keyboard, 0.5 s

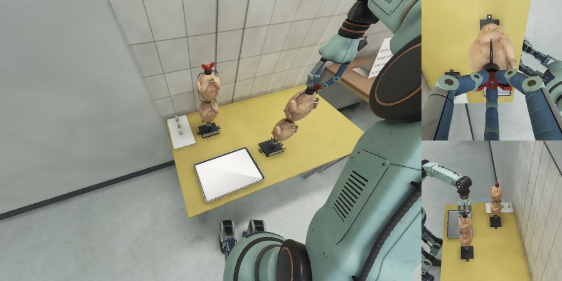R 380 308 456, -2 100 -4, -17 -4 -98, 13, tips 0 -13 146, 11 7 146, -15 9 146. Base. Head 0 56. Camera 754, 0 83 56, 100 0 0

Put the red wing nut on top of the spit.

> s1 z13 thumb 1 -25 10 index 35 14 18 middle -34 19 19
